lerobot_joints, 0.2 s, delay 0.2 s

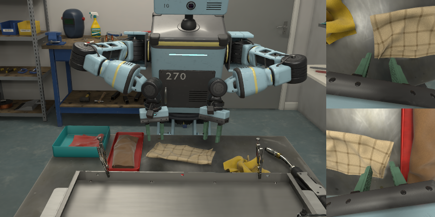R joints 120 36 -112 116 -91 68 70, 423 -131 67, 1 7 -100, 15 -99 -6, 42. L joints 112 32 -104 119 -105 74 -122, 420 95 67, 15 -6 -99, -53 -85 -3, 43. Torso joints 448. Base. Camera 1623 -62 659, -93 -3 -36, -4 100 1
{"right_j1.pos": 119.7, "right_j2.pos": 35.8, "right_j3.pos": -111.9, "right_j4.pos": 115.6, "right_j5.pos": -91.2, "right_j6.pos": 67.9, "right_j7.pos": 70.1, "right_grip.pos": 38, "left_j1.pos": 112.5, "left_j2.pos": 32.4, "left_j3.pos": -104.0, "left_j4.pos": 119.4, "left_j5.pos": -104.8, "left_j6.pos": 74.2, "left_j7.pos": -122.3, "left_grip.pos": 39, "t1.pos": 448.1, "forward.pos": 0.0, "left.pos": 0.0, "turn_left.pos": 0.0}

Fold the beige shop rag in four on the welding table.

{"right_j1.pos": 117.9, "right_j2.pos": 31.2, "right_j3.pos": -109.8, "right_j4.pos": 101.4, "right_j5.pos": -78.6, "right_j6.pos": 73.9, "right_j7.pos": 70.2, "right_grip.pos": 41, "left_j1.pos": 111.6, "left_j2.pos": 31.5, "left_j3.pos": -103.0, "left_j4.pos": 121.6, "left_j5.pos": -109.8, "left_j6.pos": 75.5, "left_j7.pos": -107.0, "left_grip.pos": 39, "t1.pos": 448.2, "forward.pos": 0.0, "left.pos": -0.1, "turn_left.pos": 0.0}
